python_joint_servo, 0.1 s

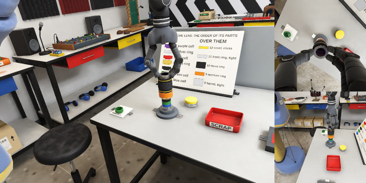R joints -23 135 9 117 -52 27 -148, 628 -500 196, 0 1 -100, 30 -95 0, 37, tips 0 -31 176, 15 30 178, -15 29 178. Torso joints 563. Camera -87 -674 468, 83 35 -43, 33 -93 -12
arm.servo_j([-0.395, 2.358, 0.156, 2.049, -0.904, 0.465, -2.579])
arm.gripper.move(0.037)
arm.move_thumb(0.000, -0.031, 0.176)
arm.move_index(0.015, 0.030, 0.178)
arm.move_middle(-0.015, 0.029, 0.178)
torso.move(0.563)

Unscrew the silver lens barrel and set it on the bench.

arm.servo_j([-0.364, 2.360, 0.182, 2.035, -0.959, 0.512, -2.597])
arm.gripper.move(0.023)
arm.move_thumb(0.000, -0.016, 0.172)
arm.move_index(0.015, 0.018, 0.175)
arm.move_middle(-0.015, 0.017, 0.174)
